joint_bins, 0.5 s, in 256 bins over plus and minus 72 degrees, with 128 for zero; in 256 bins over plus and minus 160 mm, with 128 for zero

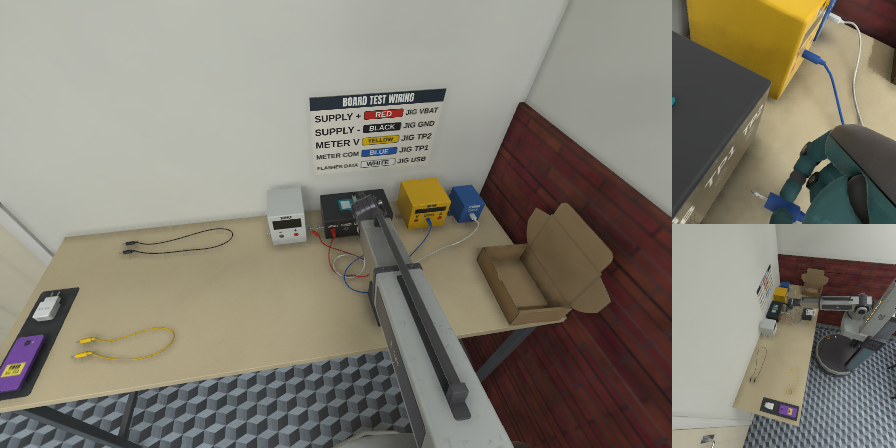R joints -8 79 160 -25 -68 104, 747 37 35, 23 28 -93, 14 -96 -25, 0, tips 19 37 104, 21 58 104, 7 32 70, -8 28 64, -17 31 56. Torso joints 688. Base. Head 0 46. Camera 35 171 849, 69 0 -72, 0 -100 0

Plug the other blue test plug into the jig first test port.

128 128 133 129 128 127 0 128 128 128 128 128 128 128 128 128 128 128 128 128 128 128 128 128 128 128 128 128
